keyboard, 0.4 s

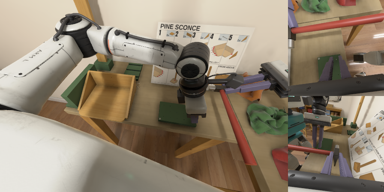R 336 289 267, -86 50 14, 16 0 99, 21. L 202 361 174, 37 93 -7, -18 0 -98, 21. Base. Head 20 52. Camera 414, 0 79 62, 100 0 0

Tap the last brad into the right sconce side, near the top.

R> x21 L> f12 x21
